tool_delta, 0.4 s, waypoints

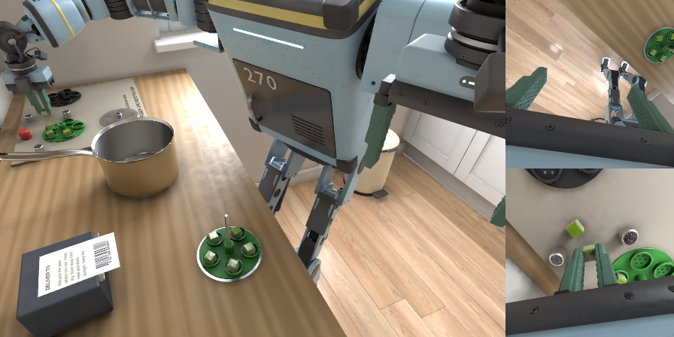R -635 461 845, 0 100 0, 99 0 14, 16. L 172 203 226, 0 100 0, -74 0 67, 110. Base. Camera 506, -1 64 77, 100 1 0

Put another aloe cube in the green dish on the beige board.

R456568481500500481499 L500499500500500500500 B500500500
